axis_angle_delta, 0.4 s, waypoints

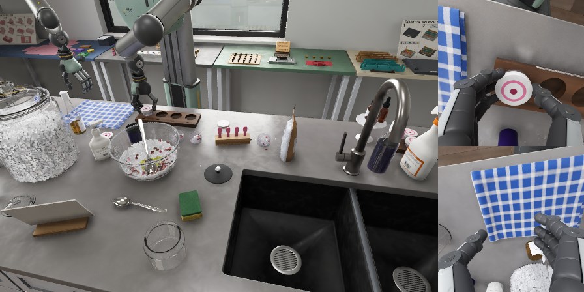R 398 -243 1057, 0 0 -100, -22 98 0, 78, tips 0 -50 145, 23 46 147, 0 46 147, -23 47 147. L 285 62 956, 1 0 -100, -40 92 0, 53, tips 0 40 144, 23 -19 146, 0 -30 146, -23 -24 147. Base. Camera 1113 935 1597, -69 -38 -62, -47 88 -3

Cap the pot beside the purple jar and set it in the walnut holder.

right position: 0.0 0.0 0.0; gripper: 7.8; thumb: 0.0 0.0 0.0; index: 0.0 0.0 0.0; middle: 0.0 0.0 0.0; ring: 0.0 0.0 0.0
left position: 0.0 0.0 -0.2; rotation: 0.74 0.68 0.03 0.2; gripper: 3.8; thumb: 0.0 -3.4 -0.9; index: 0.0 1.6 -0.6; middle: 0.0 1.7 -0.4; ring: 0.0 1.9 -0.6
base: 0.0 0.0 0.0
